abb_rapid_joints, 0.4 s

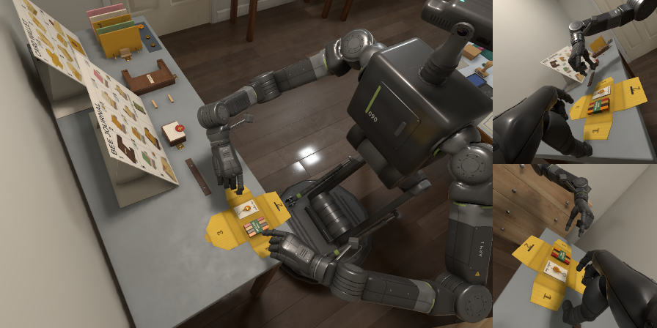R joints 46 29 -31 88 85 -80 -52, 499 -101 874, 3 24 -97, 10 97 24, 40, tips 16 9 116, 15 84 116, 6 44 74, -10 40 66, -21 39 60. L joints 31 47 -34 105 93 -46 -43, 475 126 871, 21 -43 -88, -38 79 -47, 59, tips 15 3 124, 15 -98 125, 6 -44 75, -9 -40 67, -22 -39 60. Torso joints 268. Base. Camera 755 302 1738, -32 -44 -84, -88 47 9
T_ROB_R: MoveAbsJ [45.6,28.6,-30.9,87.9,84.9,-80.3,-51.6], vmax, fine, tool0;
T_ROB_R: g_MoveTo 40.1;
T_ROB_R: Set_thumb [15.6,9.1,116.0];
T_ROB_R: Set_index [15.4,84.5,116.3];
T_ROB_R: Set_middle [6.1,43.7,73.7];
T_ROB_R: Set_ring [-10.0,40.4,66.0];
T_ROB_R: Set_little [-21.1,38.7,59.9];
T_ROB_L: MoveAbsJ [31.4,46.6,-33.6,105.0,92.6,-45.9,-42.7], vmax, fine, tool0;
T_ROB_L: g_MoveTo 58.9;
T_ROB_L: Set_thumb [15.4,2.9,124.4];
T_ROB_L: Set_index [15.1,-98.4,125.0];
T_ROB_L: Set_middle [6.1,-43.7,74.6];
T_ROB_L: Set_ring [-9.5,-40.0,66.6];
T_ROB_L: Set_little [-21.7,-38.5,59.6];
Set_torso [268.1];
Set_base [0.0,0.0,0.0];

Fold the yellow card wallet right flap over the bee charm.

T_ROB_R: MoveAbsJ [44.8,28.4,-31.1,87.2,84.6,-79.6,-52.7], vmax, fine, tool0;
T_ROB_R: Set_thumb [15.5,9.0,116.0];
T_ROB_R: Set_middle [6.1,43.7,73.8];
T_ROB_R: Set_little [-20.8,38.6,59.9];
T_ROB_L: MoveAbsJ [30.8,46.4,-33.6,104.6,92.8,-45.6,-43.6], vmax, fine, tool0;
T_ROB_L: g_MoveTo 30.5;
T_ROB_L: Set_thumb [15.3,-16.8,124.7];
T_ROB_L: Set_index [15.2,-76.3,125.3];
T_ROB_L: Set_middle [6.1,-43.7,74.5];
T_ROB_L: Set_little [-21.6,-38.6,59.5];
Set_base [0.1,0.0,0.0];
